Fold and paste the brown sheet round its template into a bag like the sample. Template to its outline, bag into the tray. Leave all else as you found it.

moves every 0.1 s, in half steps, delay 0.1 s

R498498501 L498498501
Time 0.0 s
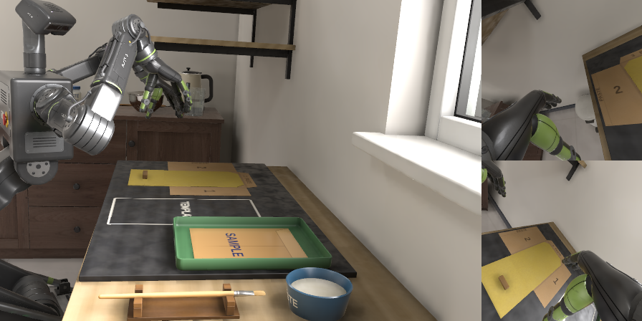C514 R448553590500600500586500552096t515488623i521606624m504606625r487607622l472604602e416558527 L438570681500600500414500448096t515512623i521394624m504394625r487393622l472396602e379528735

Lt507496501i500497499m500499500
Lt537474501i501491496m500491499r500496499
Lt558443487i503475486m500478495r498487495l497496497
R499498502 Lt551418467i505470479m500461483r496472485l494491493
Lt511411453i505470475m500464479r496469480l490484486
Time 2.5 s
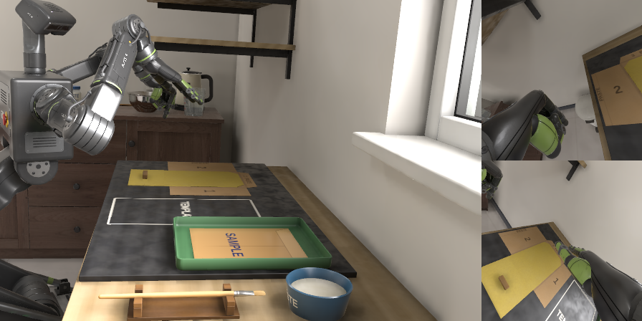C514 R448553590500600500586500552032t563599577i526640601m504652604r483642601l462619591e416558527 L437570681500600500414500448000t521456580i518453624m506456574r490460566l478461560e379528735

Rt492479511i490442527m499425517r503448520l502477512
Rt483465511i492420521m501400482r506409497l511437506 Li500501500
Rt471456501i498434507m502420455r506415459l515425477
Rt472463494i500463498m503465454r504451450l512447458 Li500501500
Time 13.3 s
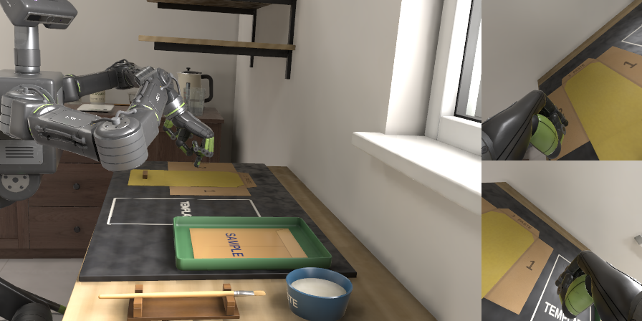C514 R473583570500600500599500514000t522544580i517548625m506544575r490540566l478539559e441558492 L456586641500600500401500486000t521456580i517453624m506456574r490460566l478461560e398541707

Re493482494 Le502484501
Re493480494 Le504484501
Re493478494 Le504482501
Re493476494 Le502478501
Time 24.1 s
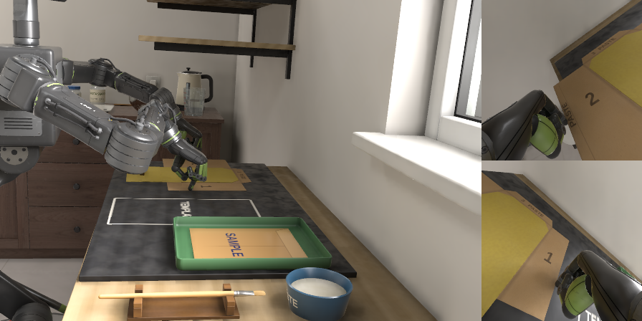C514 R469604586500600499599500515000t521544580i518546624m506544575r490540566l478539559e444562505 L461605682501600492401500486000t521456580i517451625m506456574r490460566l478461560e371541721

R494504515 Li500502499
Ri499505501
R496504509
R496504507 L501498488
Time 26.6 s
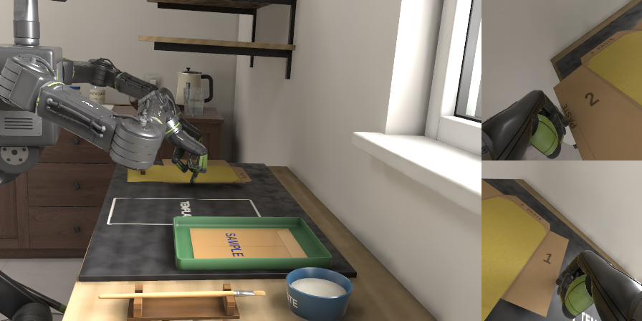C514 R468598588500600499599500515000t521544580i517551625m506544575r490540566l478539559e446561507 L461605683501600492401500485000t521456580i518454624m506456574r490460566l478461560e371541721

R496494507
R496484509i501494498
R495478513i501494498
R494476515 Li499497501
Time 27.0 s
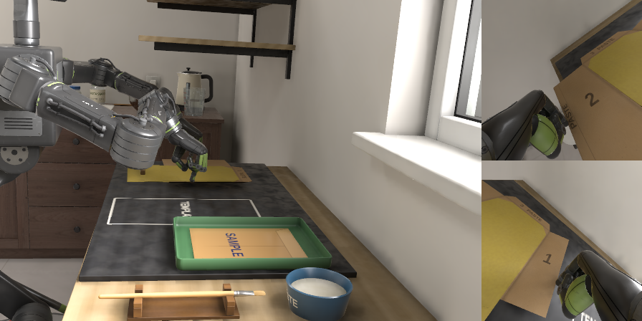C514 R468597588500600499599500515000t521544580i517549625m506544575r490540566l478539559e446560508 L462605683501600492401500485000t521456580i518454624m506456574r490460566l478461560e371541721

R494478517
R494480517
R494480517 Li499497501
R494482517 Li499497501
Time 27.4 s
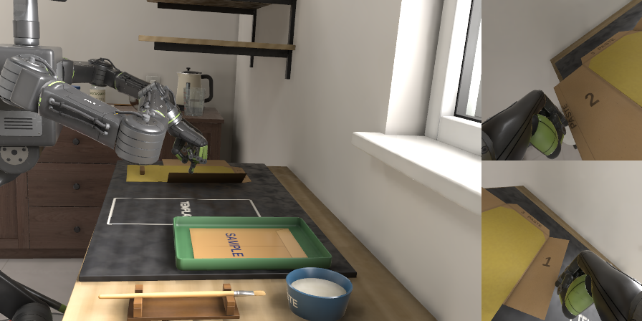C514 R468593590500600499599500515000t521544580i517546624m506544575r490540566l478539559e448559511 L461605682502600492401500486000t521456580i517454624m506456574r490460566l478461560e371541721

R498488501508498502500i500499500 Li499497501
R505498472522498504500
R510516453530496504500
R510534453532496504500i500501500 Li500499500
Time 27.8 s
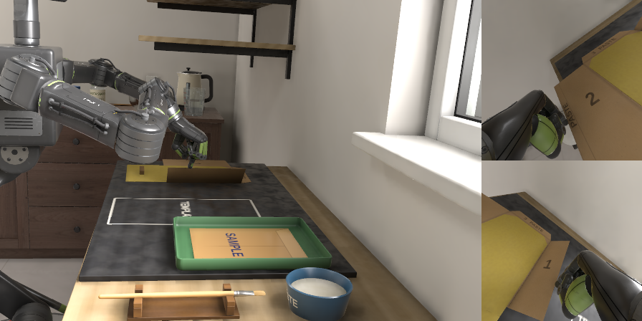C514 R468590592499600503599500516000t521544580i518545623m506544575r490540566l478539559e446559507 L461605682502600491401500486000t521456580i517452625m506456574r490460566l478461560e372541721

R505548464530496506500 Li500501500
R503554474528496505500
R500546492522498504500i499504502
R496528514512498501500e490512497 Li500501500
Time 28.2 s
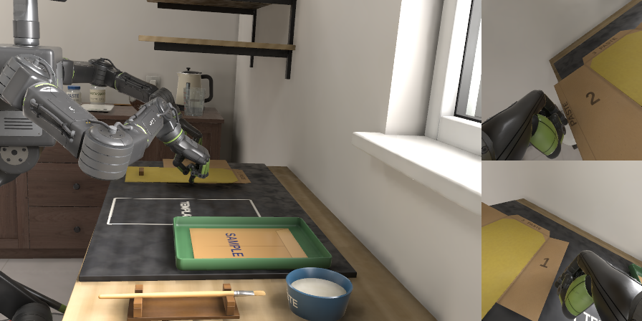C514 R470600583494596528598501519000t521543580i518544623m506544575r490540566l478539559e433563489 L461605681501600491401500486000t521456580i517451625m506456574r490460566l478461560e372541721

R496508524i500502501e509506513
R495488517i500501500
R495476511
R496472509
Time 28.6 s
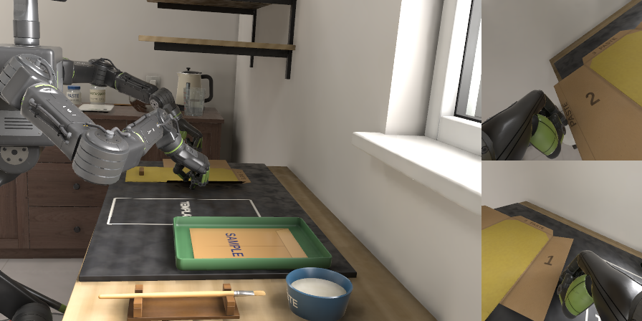C514 R469603586493594533598500520000t521544580i517548624m506544575r490540566l478539559e433564489 L462605682501600491401500486000t521456580i517452625m506456574r490460566l478461560e372541721

R497472512i499502501
R496470514502500501500i500500501
R495468517
R495468519
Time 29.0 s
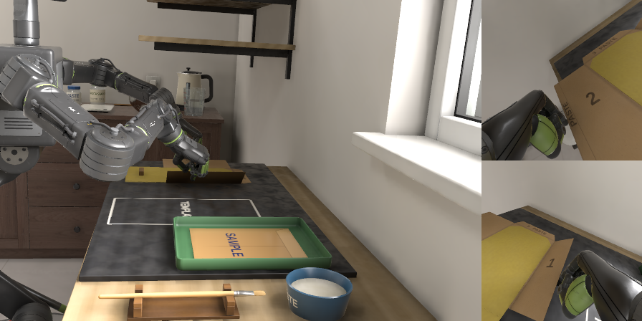C514 R469598589493594533598500520000t521544580i517549625m506544575r490540566l478539559e435563492 L461605682501600491401500486000t521456580i517452624m506456574r490460566l478461560e372541721

R493472525
R491474533i500499500
R490480539499502498500
R489486543499502496500i499500500
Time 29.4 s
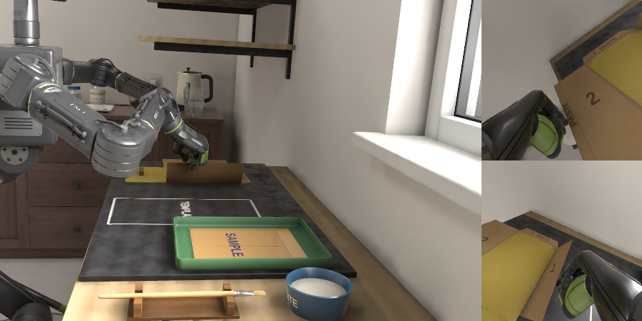C514 R467591595493594533598500520000t521544580i517548625m506544575r490540566l478539559e440563498 L461605682501600491401500486000t521456580i517452624m506456574r490460566l478461560e372541721

R488492545498500493500i499500500
R486498544496500493500i500501500e524504552
R485504542496500493500e520504551
R484510537498500491500e513508547
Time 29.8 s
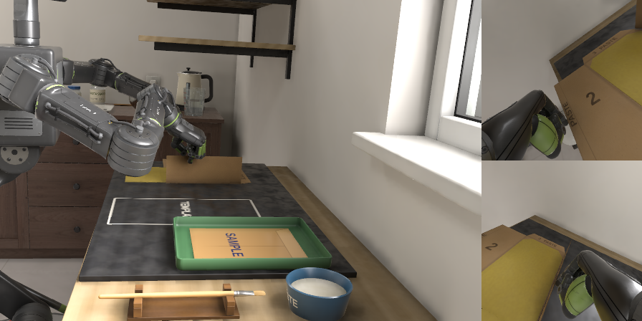C514 R466589603497595532598497520000t521544580i517548624m506544575r490540566l478539559e445564509 L461605682501600491401500486000t521456580i517452624m506456574r490460566l478461560e372541721

R484516531498500491500i500502501
R485520527496500491500i500502501
R484522523496500491500
R482524520496500491500
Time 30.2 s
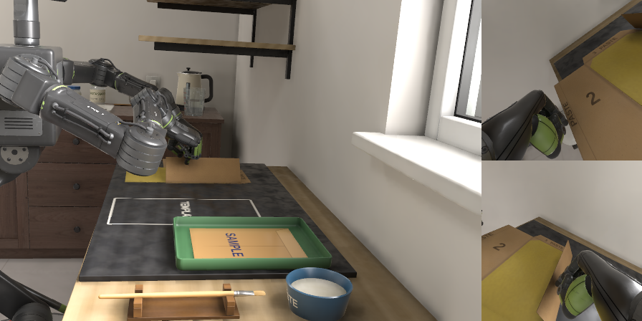C514 R462593612503596529598491520000t521544580i518547624m506544575r490540566l478539559e447566518 L461605682501600491401500486000t521456580i517452624m506456574r490460566l478461560e372541721

R483526518496500493500
R483524516496500493500
R482526512498502493500
R485528511498500493500
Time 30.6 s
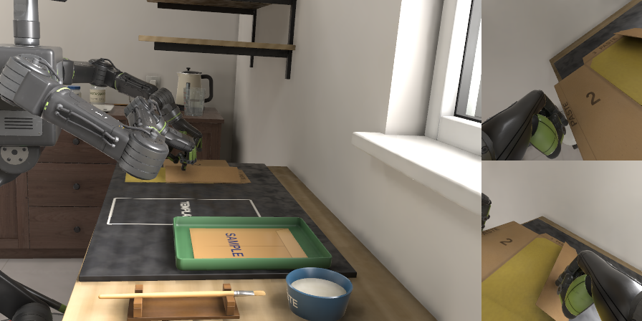C514 R460598616508596526597486520000t521544580i518548625m506544575r490540566l478539559e447570524 L461605682501600491401500486000t521456580i517453624m506456574r490460566l478461560e372541721

R490522497
R498510477
R500502461
R501502455e495488455
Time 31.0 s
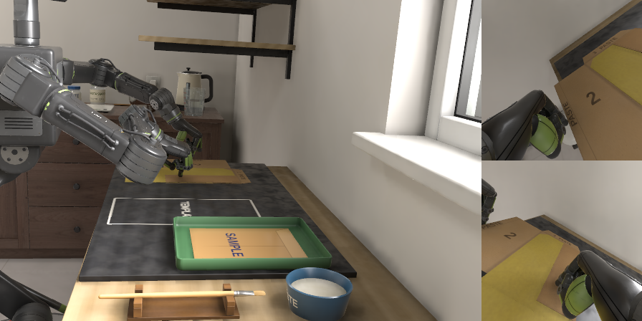C514 R458603616512596525596483520000t521544580i518548625m506544575r490540566l478539559e446573524 L461605682501600491401500486000t521456580i517453624m506456574r490460566l478461560e372541721

R501502465i499500500
hold
R500502494
hold
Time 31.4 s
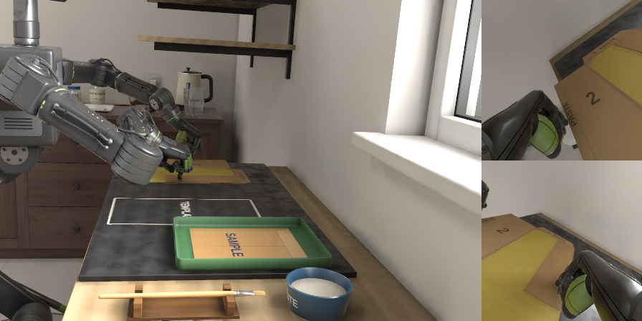C514 R458603610512596525596482520000t521544580i517548625m506544575r490540566l478539559e445571517 L461605682501600491401500486000t521456580i517453624m506456574r490460566l478461560e372541721

hold
R501502482500502500500 L496496515
R502504468500504500500 L492494531498500499500
R503508466 L492490531486500498500
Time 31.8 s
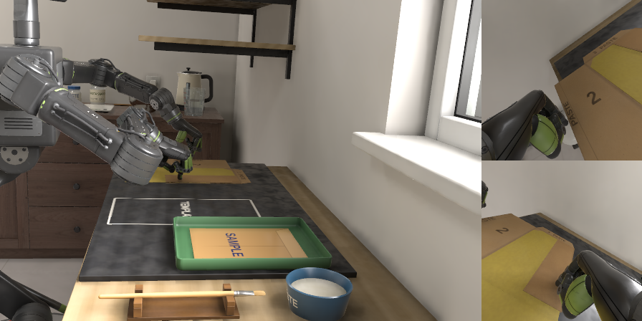C514 R458603609513596525596482519000t521544580i517547624m506544575r490540566l478539559e444571516 L461605683501600491401500486000t521456580i517453624m506456574r490460566l478461560e371541722

R504514470 L491488525474498497500
R502522478498502501500 L492486523466498495500
R500532485i499502501 L493484521467498493500
R498532491i499503501 L494484521467498493500
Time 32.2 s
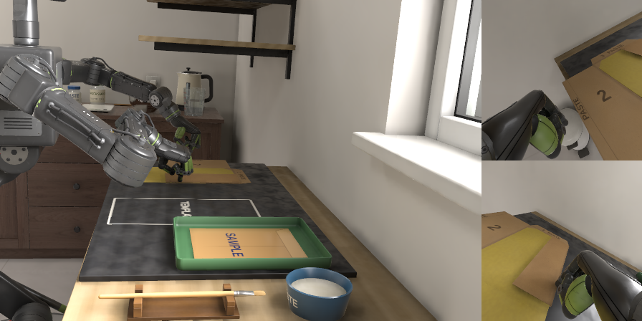C514 R459603604514596526597481518000t521544580i517546624m506544575r490540566l478539559e442571510 L459603689503597475401499486000t521456580i517453624m506456574r490460566l478461560e363540723

R498532491 L494486521466498495500
L496486522464498495500
Ri499504501 L496486522466498495500
L499490512480498497500
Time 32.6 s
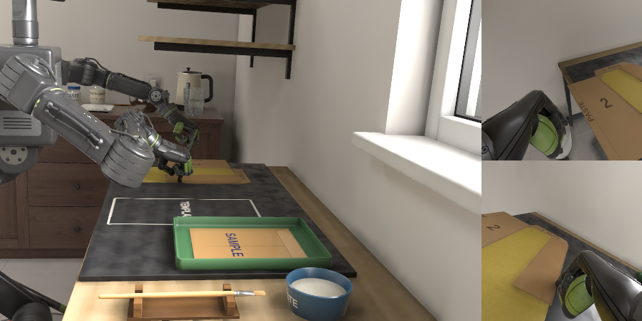C514 R459603604515595527596480518000t521544580i518546624m506544575r490540566l478539559e442571510 L458600693508587451401500484000t521456580i517453624m506456574r490460566l478461560e357541724

hold
hold
Ri499505502 L502500499500500500500
hold
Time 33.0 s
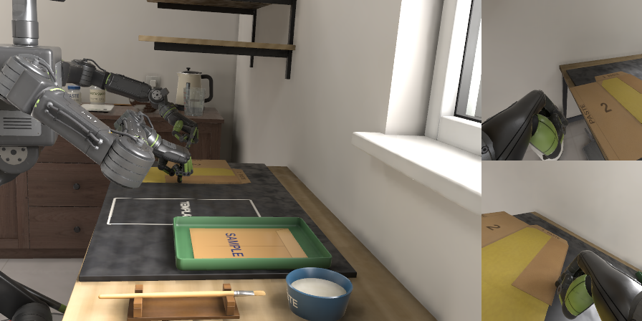C514 R459604603515595526596480518000t521544580i518546624m506544575r490540566l478539559e442572510 L458598694509582444401500484000t521456580i517453624m506456574r490460566l478461560e356542724

hold
Ri499506502
hold
Ri498506502 L503502497
Ri498507502 L505502497
hold
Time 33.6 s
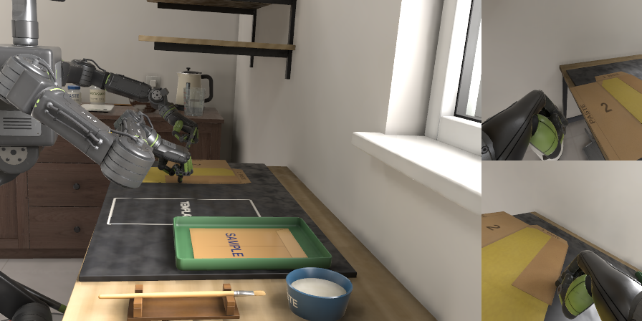C514 R459603603515595526596480517000t521544580i517547624m506544575r490540566l478539559e442571510 L458598694510582444401500484000t521456580i517453624m506456574r490460566l478461560e356542724

hold
hold
R499514496
R502496492497502505500i498507502
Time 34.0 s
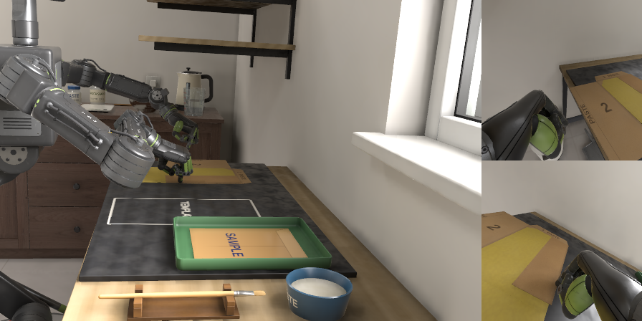C514 R459603603515595526596480518000t521544580i517548625m506544575r490540566l478539559e442571510 L458599694510582444401500484000t521456580i517453624m506456574r490460566l478461560e356542724

R509476480495508505500
R517454467491514502500i499503501e516468502
R519444458489520501500i501496499e518462503
R520446454487522501500i501494498e516464502
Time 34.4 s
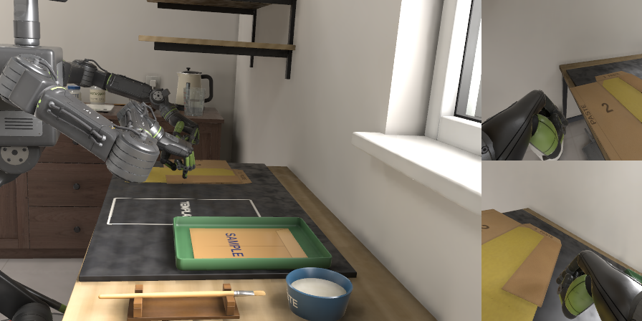C514 R461597598514597520598484511000t521544580i516554626m506544575r490540566l478539559e444568510 L459599694509582443401500484000t521456580i517453624m506456574r490460566l478461560e356542724

R510468470492514500500
R503488488
Ri500499500
Ri500500501
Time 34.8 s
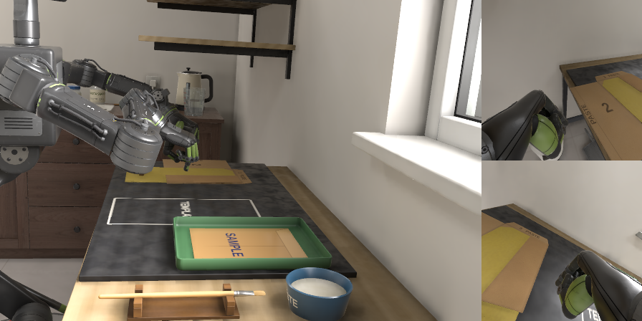C514 R464592593515598514599484504000t521544580i517548624m506544575r490540566l478539559e446563510 L458599694509582443401500484000t521456580i517453624m506456574r490460566l478461560e356542724

R499498498
hold
hold
R501498496
hold
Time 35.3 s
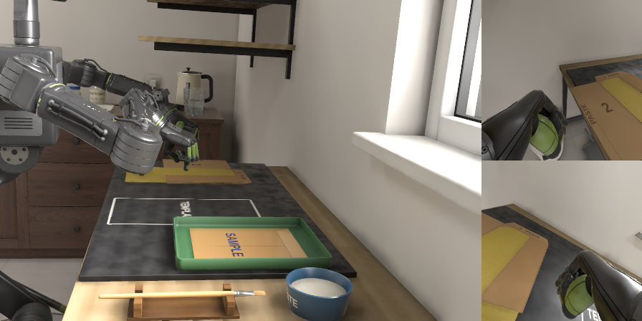C514 R464592593515598514599484504000t521544580i517547624m506544575r490540566l478539559e446563510 L458599694509582443401500484000t521456580i517453624m506456574r490460566l478461560e356542724

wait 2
Rt499500502i499504501
Rt499499517i498518504
Rt496482538i497533505
Rt495454541i498551500
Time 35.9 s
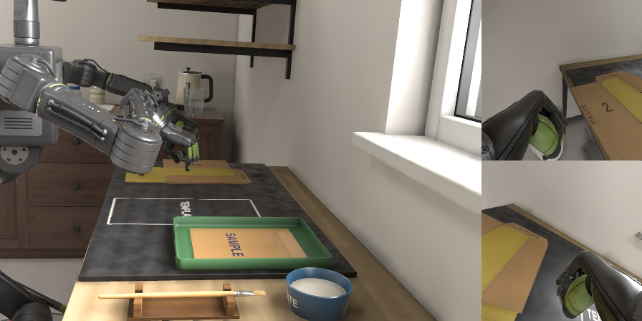C514 R464592593515598514599484504000t521544590i516555627m506544575r490540566l478539559e446563509 L458599694509582443401500484000t521456580i517453624m506456574r490460566l478461560e356542724

Rt496449526l501500500
Rt498461507i501529495
Rt499482498
Rt499493498
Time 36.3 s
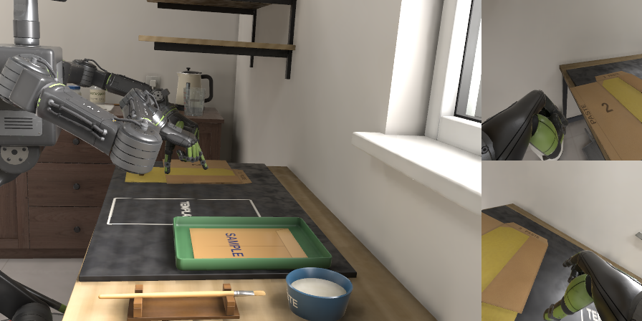C514 R464592593515598514599484504066t516492624i515602625m506544575r490540566l479539559e446563509 L458599694509582443401500484000t521456580i517453624m506456574r490460566l478461560e356542724

Ri500502499
R510496476499504502500t500511501i500488501
R531492438499510502500t500516500i499488501
R547488409498514501500t500515498i500488500
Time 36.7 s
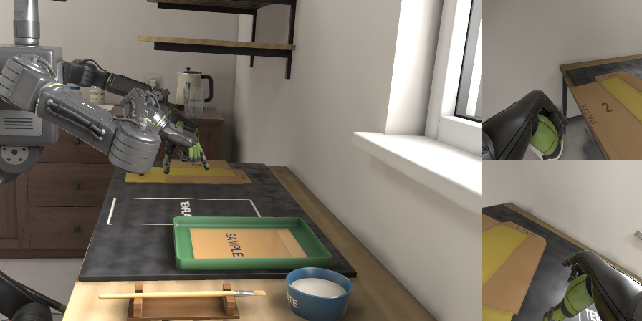C514 R466592589515598513599485502061t515494624i516597626m506544575r490540566l479539559e445563508 L458599694509582443401500484000t521456580i517453624m506456574r490460566l478461560e356542724

R551488400497516503500t500511492i500490490
R551488400497516503500t500512484i500488484e460464423
R550486404499516504500i501489484
R548486403499516504500t501511490i501491491
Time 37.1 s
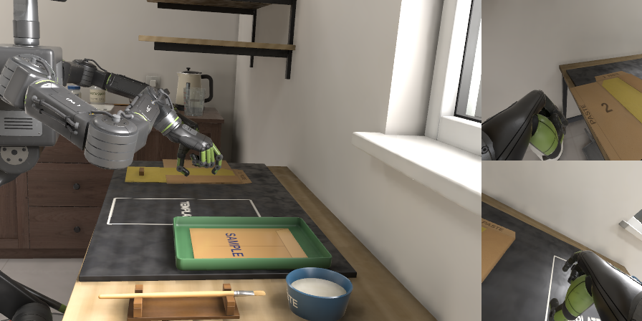C514 R476590571514598510599487492038t516510617i515582617m506544575r490540566l479539559e437557491 L458599694509582444401500484000t521456580i517453624m506456574r490460566l478461560e356542724

R547486401497516503500t501511496i501490497
R541486397497516503500i501491499
R534486395497516503500t501503499
R524486393498516501500
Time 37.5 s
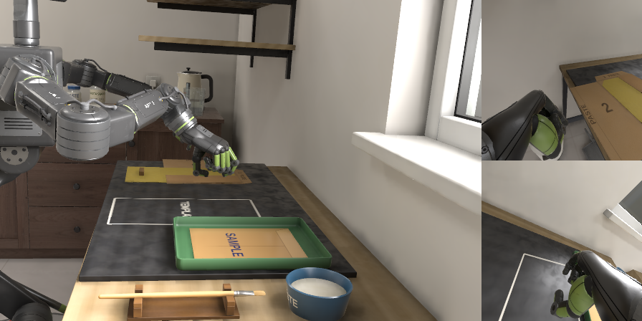C514 R486587550512599507598490481019t517523607i517570608m506544575r490540566l479539559e427551479 L458599694509582443401500484000t521456580i517453624m506456574r490460566l478461560e356542724

R514486392498516501500t500499500
R504486391496516499500
R493484391497518495500t500501500
R483484392498518493500t500502499i501497499m500500499r500500499
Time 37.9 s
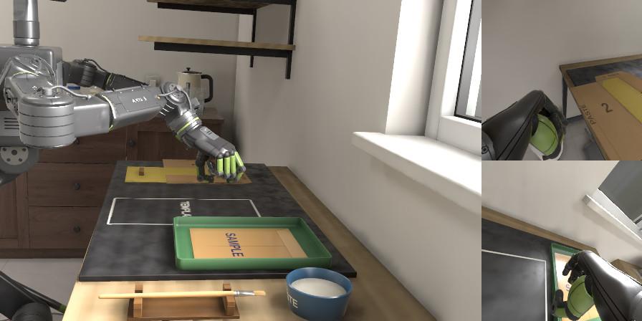C514 R490585526511599504595490469017t517523607i517568608m506544575r490540566l479539559e415544469 L458599694509582444401500484000t521456580i517453624m506456574r490460566l478461560e356542724

R472486395500516494500t500502500i500499500r500500499
R465486398500516492500i500501500r500501500
R458486398498516491500r500500501
R454486401498514493500i500501500m500500501e405452485
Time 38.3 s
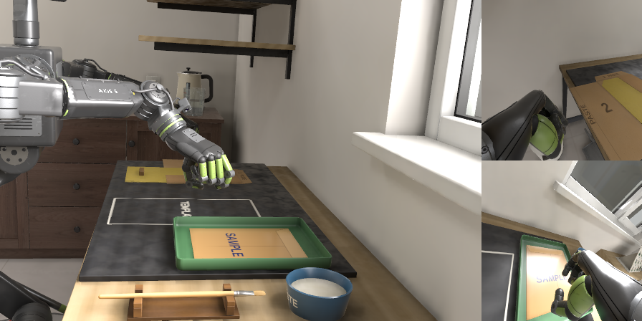C514 R485582503517599502589485458015t517525606i517567607m507544574r490540566l479539559e396534462 L458599694509582444401500484000t521456580i517453624m506456574r490460566l478461560e356542724

R449486402500514494500
R451486402500514494500
R449488402498516493500
R449488402498516493500
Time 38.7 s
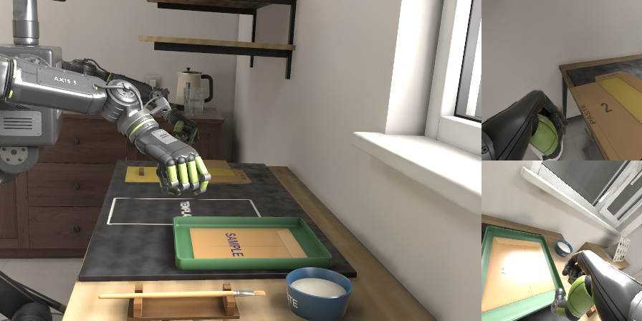C514 R474579479523597498583480447015t517526607i517568608m507544575r490540567l479539559e376523460 L458599694509582444401500484000t521456580i517453624m506456574r490460566l478461560e356542724

R451488402500514494500
R451488402500514494500
R451486402498514493500
R461490426497512495500
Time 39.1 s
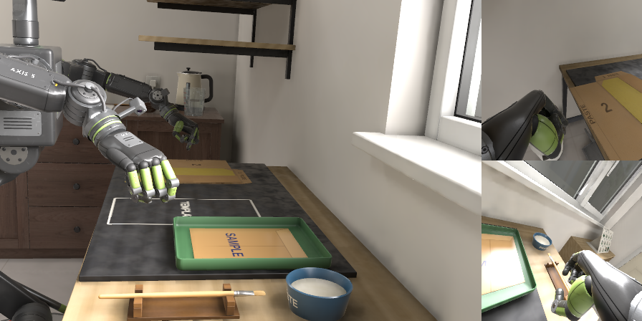C514 R464577458527596495575475439015t517526607i517568608m507544575r490540567l479539559e360516463 L458599694509582444401500484000t521456580i517453624m506456574r490460566l478461560e356542724

R482494464
R498498493500502500500
hold
hold
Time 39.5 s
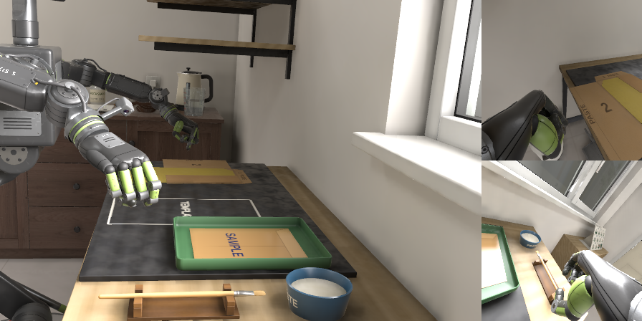C514 R460576450529596493572474436015t517526607i517568608m507544575r490540567l479539559e354514465 L458599694509582444401500484000t521456580i517453624m506456574r490460566l478461560e356542724

hold
hold
R503498505
hold
hold
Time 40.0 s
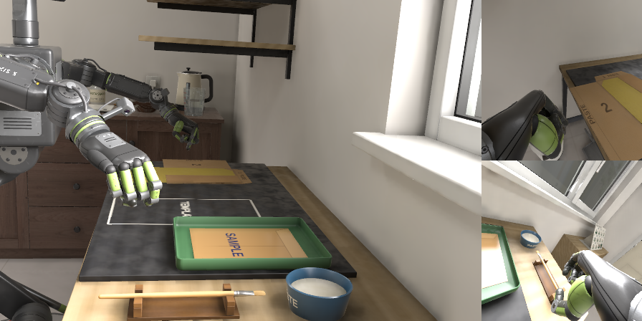C514 R460576451529596493572474436015t517526607i517568608m507544575r490540567l479539559e355515465 L458598694509582444401500484000t521456580i517453624m506456574r490460566l478461560e356542724

hold
R513512489503512505500
R526526478506526510500
R534534474508530510500
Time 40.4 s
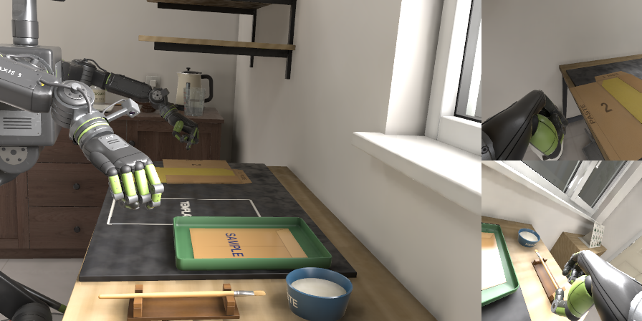C514 R462578449526596493569476431015t517526607i517568608m507544575r490540567l479539559e357515465 L458598694509582444401500484000t521456580i517453624m506456574r490460566l478461560e356542724

R534534474508530510500
R531532475508532510500
R529530475505532512500
R529530475505530512500
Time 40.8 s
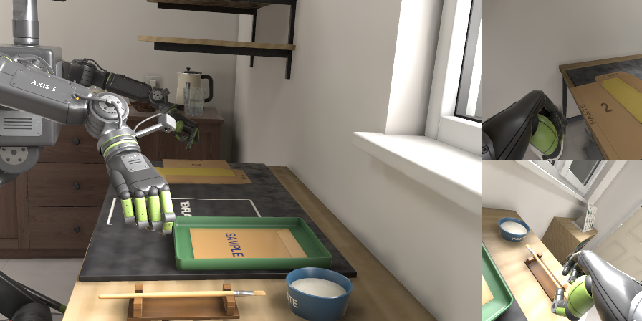C514 R469586444516598494552486416015t517526607i517568608m507544575r490540567l479539559e371520461 L458599694509582444401500484000t521456580i517453624m506456574r490460566l478461560e356542724

R529532475508530510500
R530532473508530510500
R530532473505530512500
R529532475505530512500
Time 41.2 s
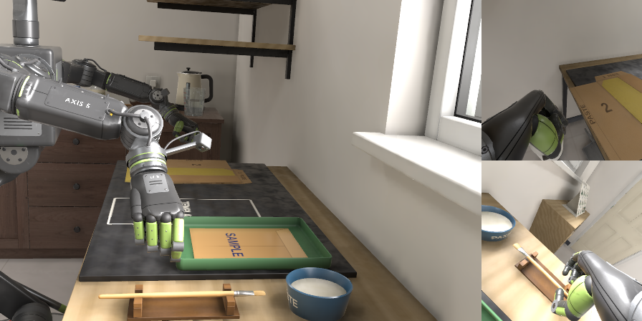C514 R475593438507600497533495406015t517526607i517568608m507544575r490540567l479539559e385527460 L458599694509582444401500484000t521456580i517453624m506456574r490460566l478461560e356542724

R526528478506528510500
R516516486503518505500
hold
hold
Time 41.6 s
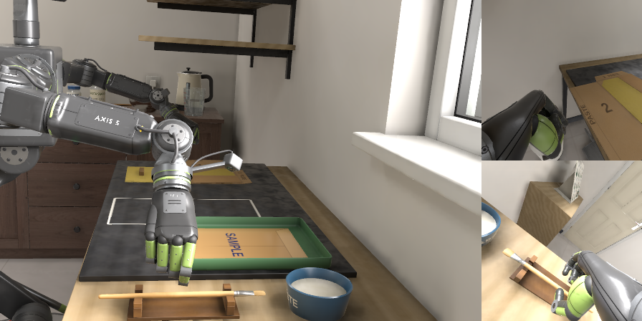C514 R479598434500600500517500401015t517526607i517568608m506544575r490540567l479539559e398535462 L459599694509582444401500484000t521456580i517453624m506456574r490460566l478461560e356542724

R498496501500500500500
hold
hold
hold
hold
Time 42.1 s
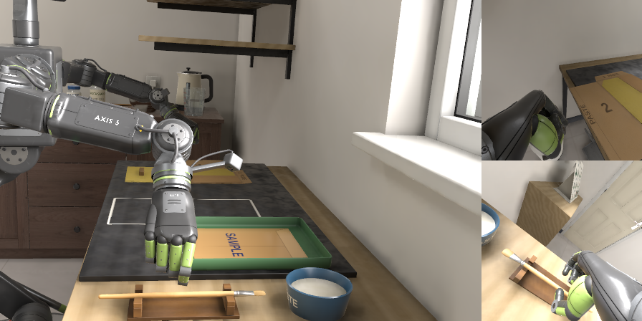C514 R479598434500600500517500401015t517526607i517568608m506544575r490540567l479539559e398535462 L458599694509582444401500484000t521456580i517453624m506456574r490460566l478461560e356542724

hold
R498496501
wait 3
R499512498
R502526494
R503534497500498500500
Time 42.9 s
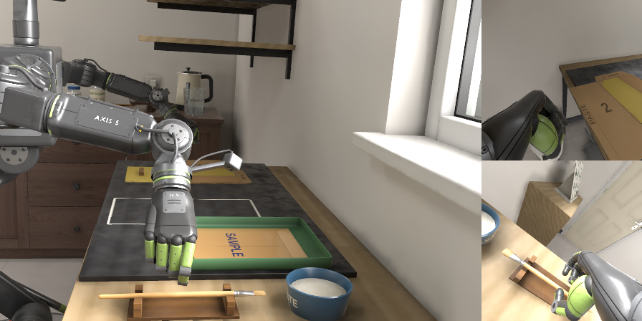C514 R479599434500600500517500401015t517526607i517568608m507544575r490540567l479539559e398535462 L458599694509582444401500484000t521456580i517453624m506456574r490460566l478461560e356542724

R500530500
R498516501
hold
R500498500
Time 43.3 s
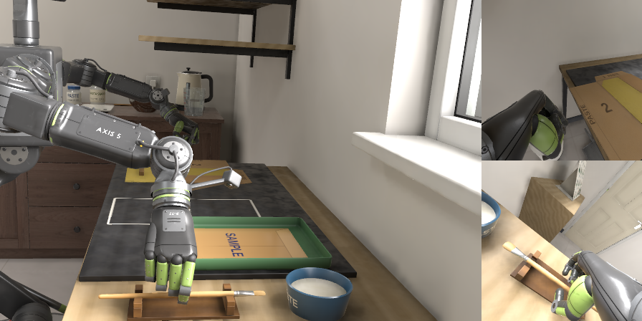C514 R479605433500600500518500402015t517526607i517568608m507544575r490540567l479539559e399537462 L458599694509582444401500484000t521456580i517453624m506456574r490460566l478461560e356542724

Rt500505500i500495500
hold
hold
Rt501502500i501495500
Ri501495500
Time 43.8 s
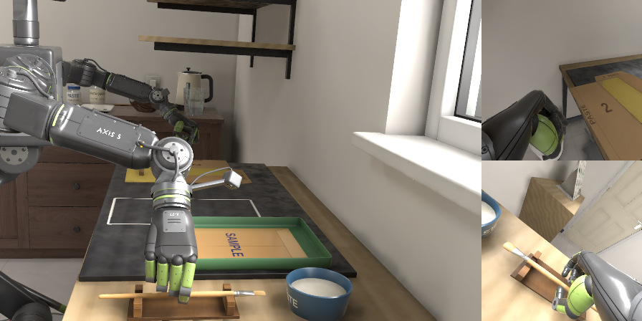C514 R479606433500600500518500402009t517530607i518564608m507544575r490540567l479539559e400537462 L458599694509582444401500484000t521456580i517453624m506456574r490460566l478461560e356542724

Rt500502500
Rt500503500i500495500
Rt500504500i500495500
Rt500504500i500495500
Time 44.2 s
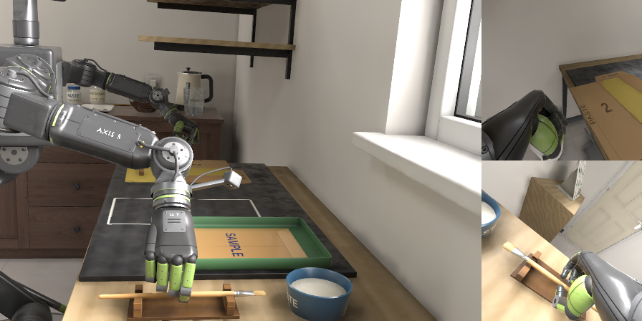C514 R479606433500600500518500402004t517532607i519558608m507544575r490540567l479539559e400537462 L458599694509582444401500484000t521456580i517453624m506456574r490460566l478461560e356542724

Rt500503500i501495500
Rt500501500i500498500
Rt500505496i501494496m500500498r500500498l500500499
Rt501512492i502488491m500500497r500500497l500500497
